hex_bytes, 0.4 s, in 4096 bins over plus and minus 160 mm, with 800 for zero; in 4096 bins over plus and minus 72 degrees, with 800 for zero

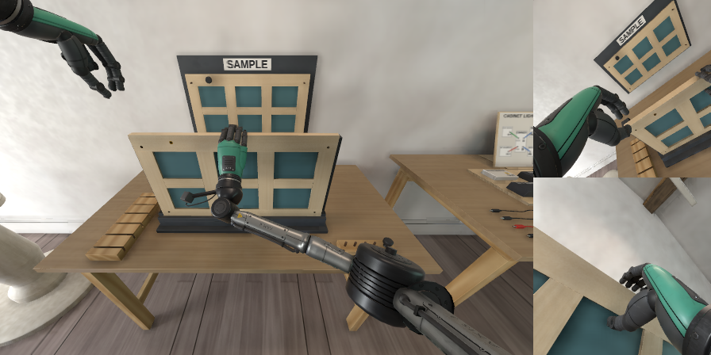R -107 219 513, 1 9 100, 2 -100 9, 67, tips 15 5 124, 22 87 126, 4 87 126, -13 87 122, -27 86 109. L -332 52 418, 0 95 30, -6 30 -95, 17, tips 15 -31 124, 24 -63 125, 6 -63 125, -10 -40 66, -21 -39 59. Base. Head 0 28. Camera 1337, 0 56 83, 100 0 0

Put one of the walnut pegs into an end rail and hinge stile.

7F37F87778008008004D97F98378017F47ED8017FF7F08007FD7F97F47FD80D800800800800800800800D0A800800800800800800800800800800800800800800800800800800800800
